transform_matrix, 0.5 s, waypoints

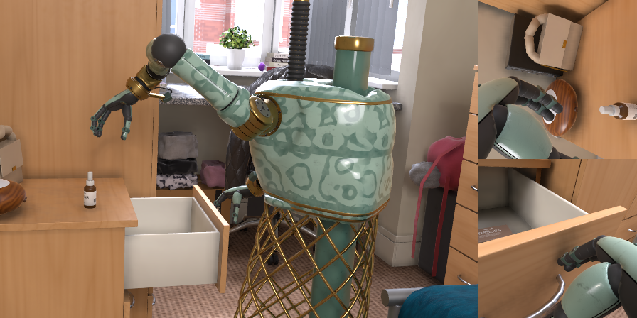R 280 -86 121, 14 53 -83, 96 -27 0, 81, tips 13 -10 103, 16 87 105, 3 90 105. L 431 228 382, -7 39 -92, -99 -17 1, 58, tips 13 -4 105, 18 -74 106, 3 -75 105. Camera -521 1329 653, 46 -86 -22, -87 -48 6
right matrix: 0.225 0.964 0.143 0.280 0.803 -0.267 0.534 -0.086 0.553 -0.005 -0.833 0.121; gripper: 0.081; thumb: 0.013 -0.010 0.103; index: 0.016 0.087 0.105; middle: 0.003 0.090 0.105
left matrix: 0.152 -0.986 -0.074 0.431 -0.905 -0.169 0.391 0.228 -0.398 0.007 -0.917 0.382; gripper: 0.058; thumb: 0.013 -0.004 0.105; index: 0.018 -0.074 0.106; middle: 0.003 -0.075 0.105

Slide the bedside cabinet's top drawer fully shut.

right matrix: 0.216 0.965 0.149 0.345 0.781 -0.262 0.567 -0.020 0.586 -0.006 -0.810 0.120; index: 0.020 0.091 0.104
left matrix: 0.152 -0.986 -0.075 0.432 -0.905 -0.169 0.390 0.229 -0.397 0.009 -0.918 0.382; index: 0.018 -0.075 0.106
